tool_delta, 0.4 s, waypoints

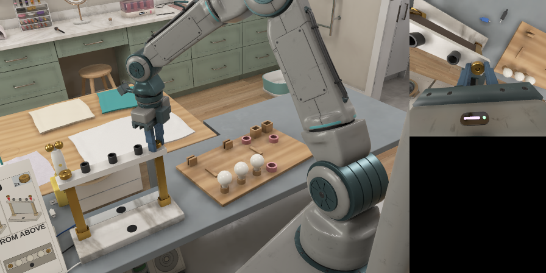R -158 522 844, 0 100 0, 46 0 89, 27. Camera 759, -3 51 86, 100 5 0

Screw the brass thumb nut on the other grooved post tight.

R501501507500500519497
